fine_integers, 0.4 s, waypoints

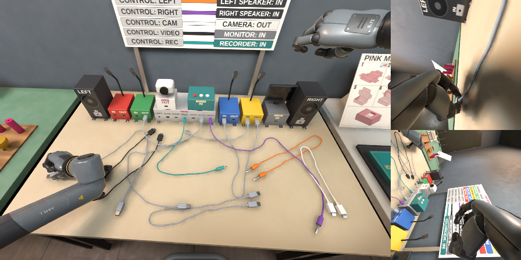R 552 -279 394, 73 -4 -68, 30 92 26, 8, tips 17 29 107, 25 64 108, 6 44 75, -13 41 66. L 414 496 16, -27 68 -68, -77 -58 -27, 0, tips 12 -35 122, 24 -58 124, 6 -44 72, -13 -40 63. Base. Head 0 50. Camera 127 0 600, 64 0 -77, 0 -100 0
55186,-27925,39383,4944,22770,1545,795,1700,2935,10745,2550,6372,10840,560,4388,7488,-1315,4066,6650,41427,49645,1581,-22565,9663,7565,0,1233,-3459,12214,2449,-5783,12390,560,-4368,7182,-1319,-4034,6332,0,0,0,-7,8743

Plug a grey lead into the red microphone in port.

55210,-27929,39360,4942,22770,1543,855,1706,2933,10746,2538,6406,10894,560,4403,7444,-1332,4067,6578,41326,49636,1667,-22575,9688,7560,0,2033,-5759,11314,2261,-3531,11274,560,-4373,6764,-1321,-4037,5928,-6,1,1,-7,8740
